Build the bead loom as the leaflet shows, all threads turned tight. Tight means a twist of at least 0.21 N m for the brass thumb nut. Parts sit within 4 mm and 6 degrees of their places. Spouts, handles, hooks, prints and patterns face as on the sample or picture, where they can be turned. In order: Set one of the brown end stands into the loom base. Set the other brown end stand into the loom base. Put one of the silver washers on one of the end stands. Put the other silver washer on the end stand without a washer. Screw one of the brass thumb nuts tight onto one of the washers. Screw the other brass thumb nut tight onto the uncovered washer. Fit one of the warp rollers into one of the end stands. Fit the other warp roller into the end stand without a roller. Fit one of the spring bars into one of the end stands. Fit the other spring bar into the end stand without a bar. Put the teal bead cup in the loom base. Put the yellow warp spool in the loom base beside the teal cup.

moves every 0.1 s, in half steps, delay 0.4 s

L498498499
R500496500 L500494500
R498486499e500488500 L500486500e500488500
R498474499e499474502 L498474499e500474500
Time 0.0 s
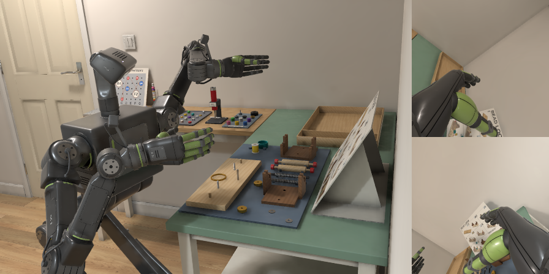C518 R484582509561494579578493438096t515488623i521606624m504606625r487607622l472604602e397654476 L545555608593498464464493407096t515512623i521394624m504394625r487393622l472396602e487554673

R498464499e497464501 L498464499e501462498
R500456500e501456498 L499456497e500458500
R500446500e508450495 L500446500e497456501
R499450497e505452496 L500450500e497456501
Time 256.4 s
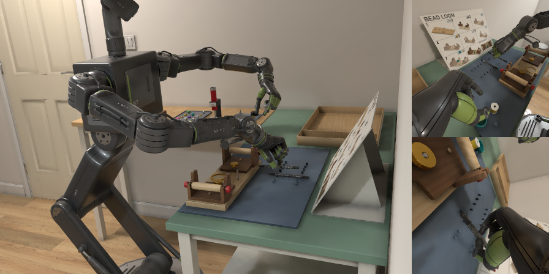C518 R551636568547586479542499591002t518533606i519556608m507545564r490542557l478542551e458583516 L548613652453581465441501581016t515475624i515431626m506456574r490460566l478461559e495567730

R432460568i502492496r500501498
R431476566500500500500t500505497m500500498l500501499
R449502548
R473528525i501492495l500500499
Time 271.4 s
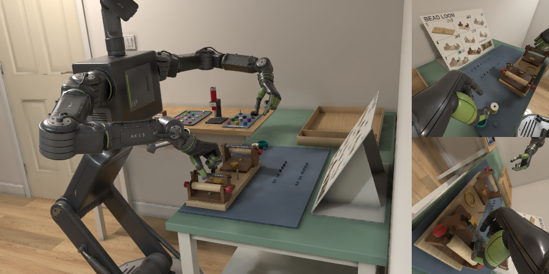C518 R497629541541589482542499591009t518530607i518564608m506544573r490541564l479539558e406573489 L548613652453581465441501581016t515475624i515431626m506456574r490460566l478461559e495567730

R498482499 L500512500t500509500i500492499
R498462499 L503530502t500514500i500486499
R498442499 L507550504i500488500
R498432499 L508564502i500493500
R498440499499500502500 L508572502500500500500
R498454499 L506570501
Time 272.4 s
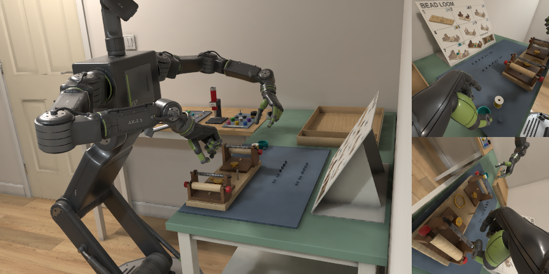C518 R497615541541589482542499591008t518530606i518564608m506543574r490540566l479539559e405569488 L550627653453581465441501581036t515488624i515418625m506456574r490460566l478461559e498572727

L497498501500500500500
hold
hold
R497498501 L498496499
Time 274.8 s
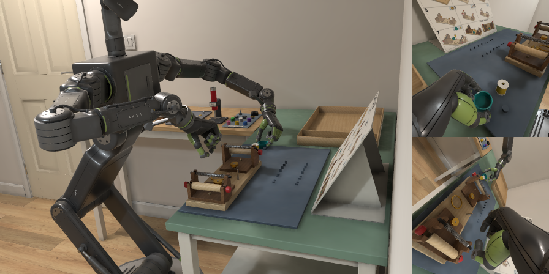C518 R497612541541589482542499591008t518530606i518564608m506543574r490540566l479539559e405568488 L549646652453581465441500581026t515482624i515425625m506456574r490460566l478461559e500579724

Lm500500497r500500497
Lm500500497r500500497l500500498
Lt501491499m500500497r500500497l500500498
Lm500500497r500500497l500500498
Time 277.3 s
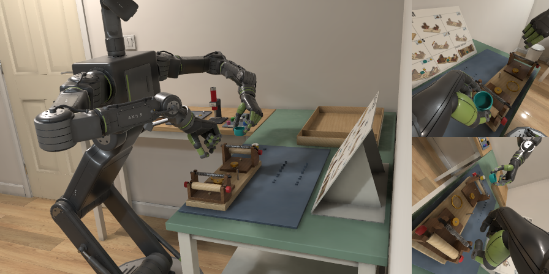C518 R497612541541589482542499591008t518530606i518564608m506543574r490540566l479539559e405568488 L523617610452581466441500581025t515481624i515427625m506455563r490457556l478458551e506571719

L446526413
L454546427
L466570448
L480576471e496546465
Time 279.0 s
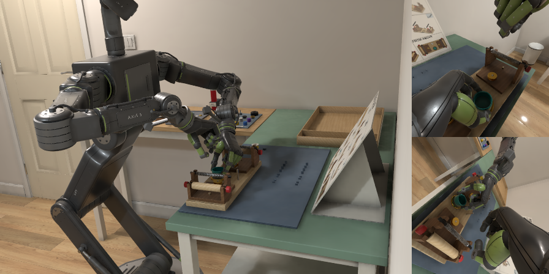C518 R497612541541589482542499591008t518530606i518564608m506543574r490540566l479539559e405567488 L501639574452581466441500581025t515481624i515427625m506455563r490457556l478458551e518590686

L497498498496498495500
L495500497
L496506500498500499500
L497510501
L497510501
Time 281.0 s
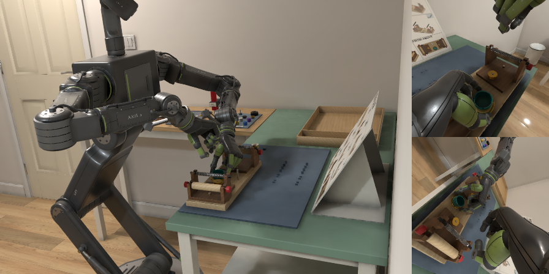C518 R497612541541589482542499591008t518530606i518564608m506543574r490540566l479539559e405567488 L501641574454581464441503581033t515486624i515421625m506456565r490459557l478459551e517593686

Lr500500502l500500502
L501488503r500500502
L504468505r500500502
L506442509r500500502
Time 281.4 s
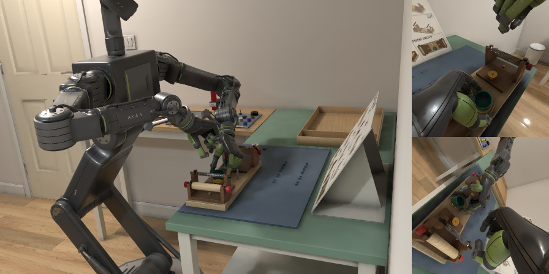C518 R497612541541589482542499591008t518530606i518564608m506543574r490540566l479539559e405567488 L501641574454581464441503581033t515487624i515420625m506457573r490459562l479460558e517593686

L507416511499502502500
L513406520498504503500
L521412534497506505500
L532440555496508507500
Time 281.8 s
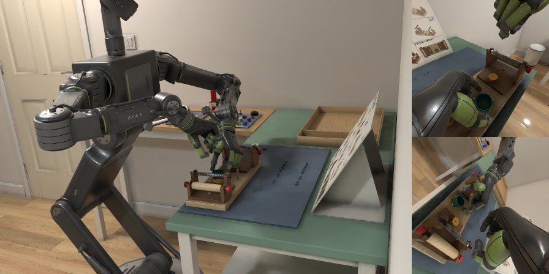C518 R497612541541589482542499591008t518530606i518564608m506543574r490540566l479539559e405567488 L502637574454581464441503581033t515487624i515420625m506456574r490459565l478461559e518591687

L545478575495508509500
L554506587495506509500
L554518592498506508500
L554520592498508508500
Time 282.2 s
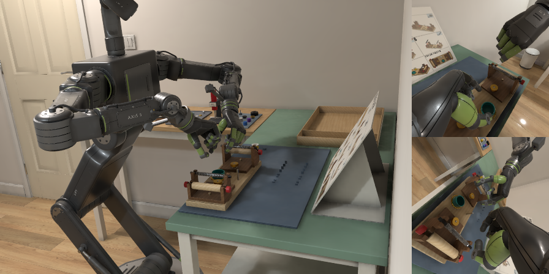C518 R497612541541589482542499591008t518530606i518564608m506543574r490540566l479539559e405567488 L506619580451579464443503582033t515487624i515420625m506456574r490459566l478461559e520580692

L553522589496508507500
L554522587496508507500
L553522589496508507500
L553522589497506505500
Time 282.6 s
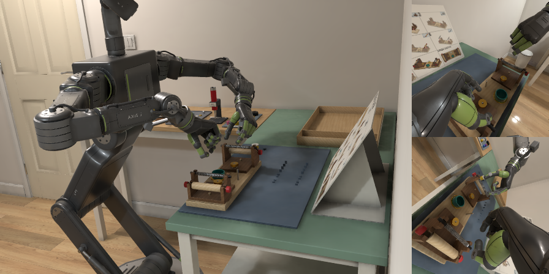C518 R497612541541589482542499591008t518530606i518564608m506543574r490540566l479539559e405567488 L517620598445576464447501585033t515487624i515420625m506456574r490459566l478461559e513577708

L553522589497506505500e489500514
L552524586496508507500e498502503
L550528583496508507500
L537532565
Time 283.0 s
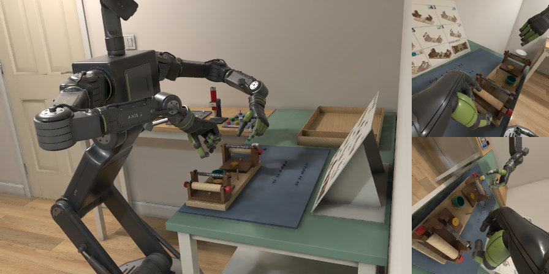C518 R497612541541589482542499591008t518530606i518564608m506543574r490540566l479539559e405567488 L529625618439571465451501587033t515487624i515420625m506456574r490459566l478461559e506579717

L520534540501504503500
L505528519
hold
L497502501
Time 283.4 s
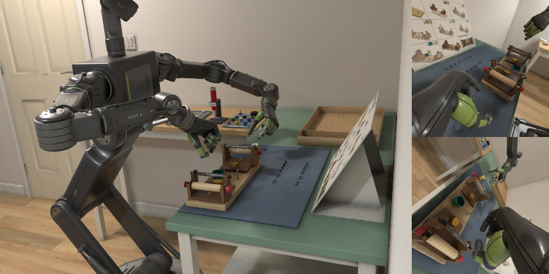C518 R497612541541589482542499591008t518530606i518564608m506543574r490540566l479539559e405568488 L541631637435567466455502589033t515487624i515420625m506456574r490459566l478461559e505580719

hold
hold
hold
hold
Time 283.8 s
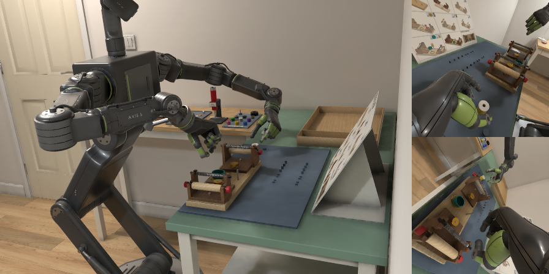C518 R497612541541589482542499591008t518530606i518564608m506543574r490540566l479539559e405568488 L542636641433567467456501590033t515487624i515420625m506456574r490459566l478461559e505583717

L497498498
hold
L497498498
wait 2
L496514500t500495500i500505500
L492530498500498500500
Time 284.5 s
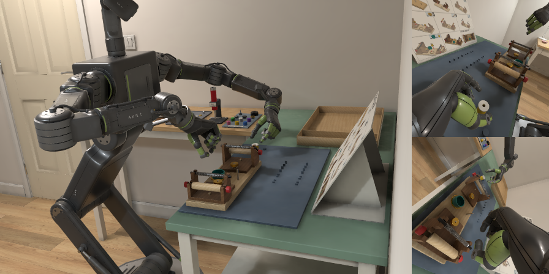C518 R497612541541589482542499591008t518530606i518564608m506543574r490540566l479539559e405568488 L542636640433567467456501590033t515487624i515420625m506456574r490459566l478461559e505583717

L490538496t500495500i500505500
L490534496t500498500
L492520498t500494499i500506499m500500498r500500499l500500499
Lt500499500i500502500m500501500r500501500l501500500
Lt500495499i500506499m500500499r500500499l501500499
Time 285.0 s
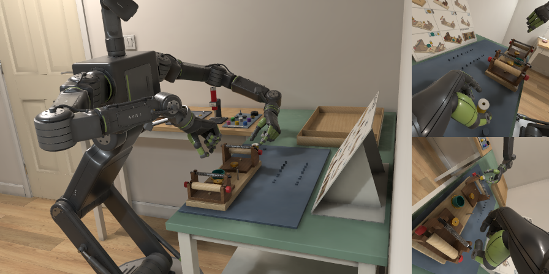C518 R497612541541589482542499591008t518530606i518564608m506543574r490540566l479539559e405568488 L541640640434567467456501590029t515483624i515424625m506456574r490459566l478461559e505584716

Lt500501500i500498500m500500501r500500501l500500501
Lt500497500i500504500
Lt500498501
Lt500497501
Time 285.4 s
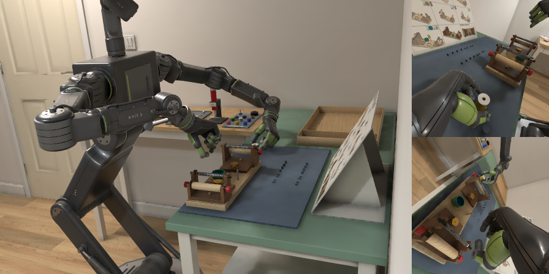C518 R497612541541589482542499591008t518530606i518564608m506543574r490540566l479539559e405568488 L540645640434567466455501590020t515478624i515430625m506457573r490460565l479461559e505587716

Lt500496500i500504500
Lt500495500i500504500
Lt500495500i500504500
Lt500496500i500504500
Lt499500500i499500500
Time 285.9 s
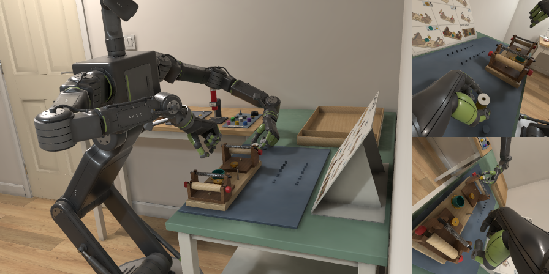C518 R497612541541589482542499591008t518530606i518564608m506543574r490540566l479539559e405568488 L540645640434567467455501590017t515476624i515432625m506456574r490460566l478461560e505587716

Lt500496499i501504499m500500499r500500499l501500499
Lt500493498i501507498m500500497r500500497l501500497
hold
Lt500492498i500507498m500500497r500500497
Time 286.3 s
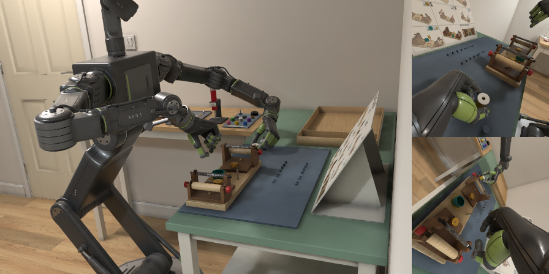C518 R497612541541589482542499591008t518530606i518564608m506543574r490540566l479539559e405568488 L540645640434567467455501590011t516472625i515435625m506456574r490460566l478461560e505587716

Li501507498m500500497r500500497l500500498
Lm500500497l500500498
Lm500500497r500500497l500500498
L498494499t501492498i501507498m500500497r500500497l501499498
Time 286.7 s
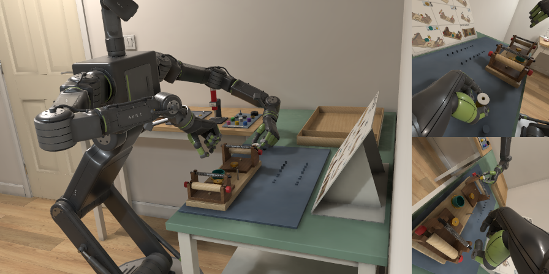C518 R497612541541589482542499591008t518530606i518564608m506543574r490540566l479539559e405568488 L540645640434567467455501590010t515471624i516436625m507456572r490460564l479460558e505587716

L498478499m500500497l501499498
L500458500m500500497r500499497l500499498
L497434501500504500500
L496416495500506500500m500499498l500499498e506464509
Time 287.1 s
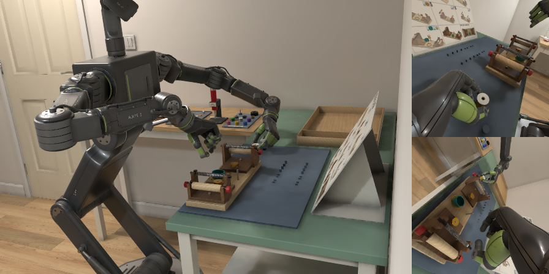C518 R497612541541589482542499591008t518530606i518564608m506543574r490540566l479539559e405568488 L540645640434567467455501590009t515471624i516436625m507456568r490460560l479460555e505587716

L491416473500508500500
L483428447500510500500r499499499l500499499
L473450425500512500500
L468468410500512500500
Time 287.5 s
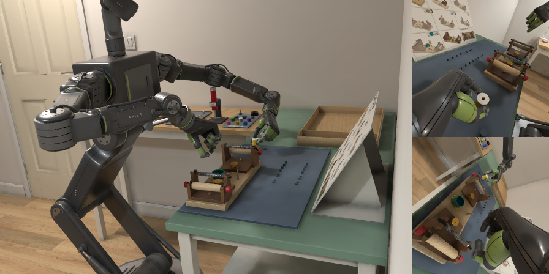C518 R497612541541589482542499591008t518530606i518564608m506543574r490540566l479539559e405568488 L540636639433567467456501590009t515470624i516436625m507456565r491459558l479459553e504583718

L468480403500510500500
L468482403500510500500e536506442
L468484403500510500500e538502434
L468484403500510500500
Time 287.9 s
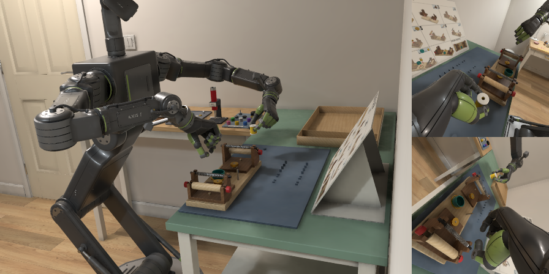C518 R497612541541589482542499591008t518530606i518564608m506543574r490540566l479539559e405568488 L537622630431567472463501593010t515470624i516436625m507455564r490458556l478458551e508579715

L467484405500510500500
L469484406500510500500
L470484404498510499500
L469486406498510499500e523496413
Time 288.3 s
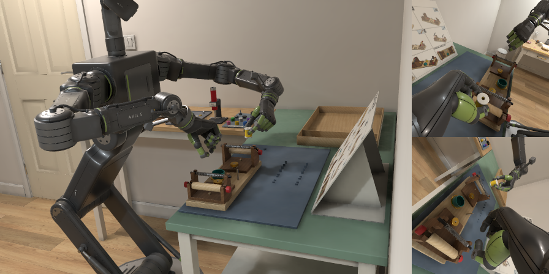C518 R497612541541589482542499591008t518530606i518564608m506543574r490540566l479539559e405568488 L530618606429567479472500596010t515470624i516436625m507455564r490458556l478458551e517581699

L469496406500510500500
L470512411500510500500t502493498m500500499r500499499
L476542431500510500500
L484564457498508499500
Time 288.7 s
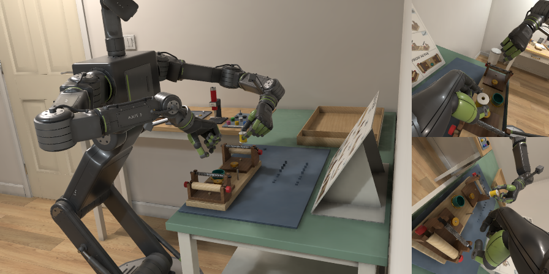C518 R497612541541589482542499591008t518530606i518564608m506543574r490540566l479539559e405568488 L524615587427567484479500598010t515470624i516436625m507455564r490458556l478458551e521583686

L493562481498504499500
L498546496
L500524504
hold
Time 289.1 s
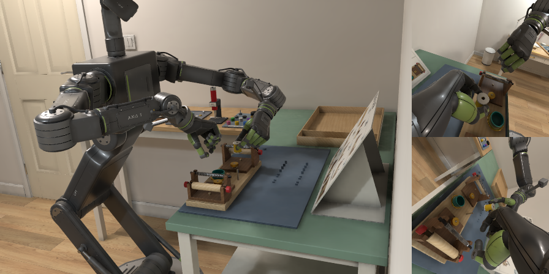C518 R496612541541589482542499591008t518530606i518564608m506543574r490540566l479539559e405568488 L518618568426567490487500599010t516470624i516436625m507455563r490458556l478458551e523585667

L501498503501500498500
L499498502
hold
L498498503497500501500
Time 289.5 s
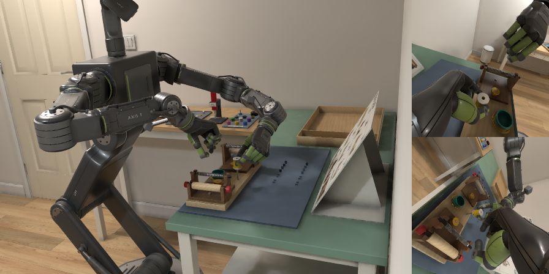C518 R497612541541589482542499591008t518530606i518564608m506543574r490540566l479539559e405568488 L517629566426567492489501599010t516470624i516436625m507455563r490457556l478458551e521590662

L498500503
L498504503497500501500
L498506503
L499508502
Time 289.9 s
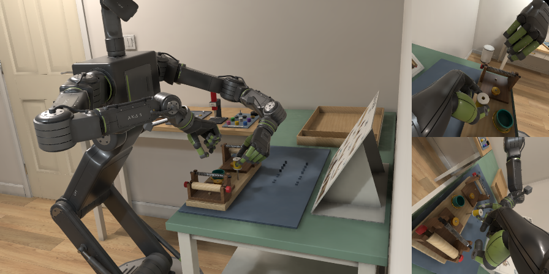C518 R496612541541589482542499591008t518530606i518564608m506543574r490540566l479539559e405568488 L517629566426567492489500599010t516470624i516436625m507455563r490457556l478458551e521590662

L499508502
L499510502e500498496
L499510502
L499508502
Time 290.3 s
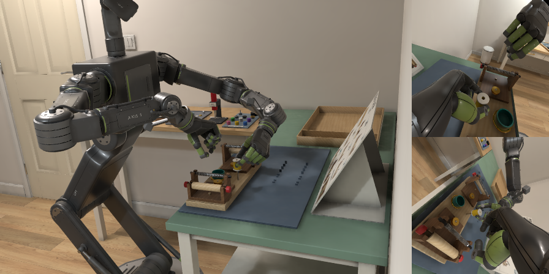C518 R496612541541589482542499591008t518530606i518564608m506543574r490540566l479539559e405568488 L517630566426567491489502599010t516470624i516436625m507455563r490457556l478458551e520591663

L498508503
L499508502
L499508502
L499508502
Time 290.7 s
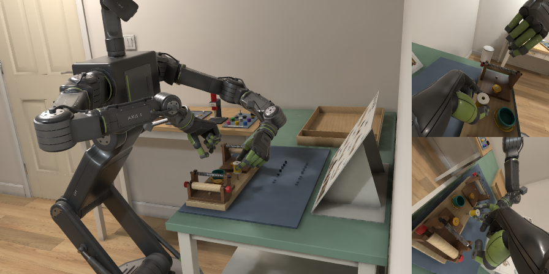C518 R497612541541589482542499591008t518530606i518564608m506543574r490540566l479539559e405568488 L517633566426567491489502599010t516471624i516436625m507455563r490457556l478458551e520592662

L499510502
L499510502
L499508502
L501508503
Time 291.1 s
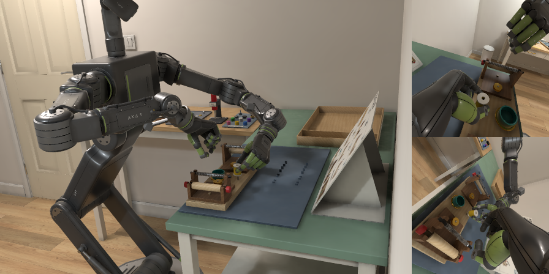C518 R497612541541589482542499591008t518530606i518564608m506543574r490540566l479539559e405568488 L517635566426567491489502599010t516471624i516436625m507455563r490457556l478458551e520593662

L501508503
L499508502
L499508502t499492498
hold
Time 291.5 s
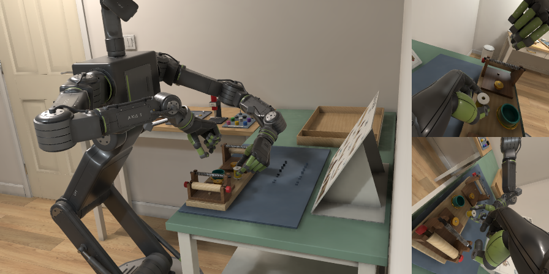C518 R497612541541589482542499591008t518530606i518564608m506543574r490540566l479539559e405568488 L517638566426567491489502599010t516471624i516436625m507455563r490457556l478458551e519594661

hold
Lt499494499i500506499
Lt500498500i500502500
Lt500501500i500499500
